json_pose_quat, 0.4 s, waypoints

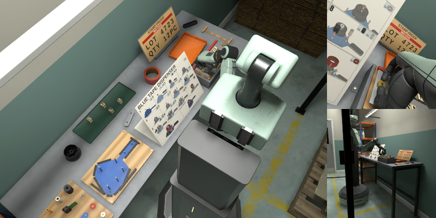R 516 354 939, 0 0 -100, 15 99 0, 5, tips 22 39 128, 24 73 129, 8 53 85, -13 48 76. Base. Camera -448 -61 2296, 40 30 -87, 56 -83 -2
{"arm": {"position": [0.516, 0.354, 0.939], "rotation": [0.001, -0.073, -0.997, 0.001], "gripper": 0.005, "thumb": [0.022, 0.039, 0.128], "index": [0.024, 0.073, 0.129], "middle": [0.008, 0.053, 0.085], "ring": [-0.013, 0.048, 0.076]}, "base": [0.000, 0.000, 0.000]}

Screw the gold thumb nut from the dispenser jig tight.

{"arm": {"position": [0.514, 0.353, 0.939], "rotation": [0.000, -0.336, -0.942, -0.001], "gripper": 0.003, "index": [0.024, 0.072, 0.129], "middle": [0.008, 0.053, 0.084], "ring": [-0.013, 0.048, 0.074]}, "base": [-0.001, 0.000, 0.000]}
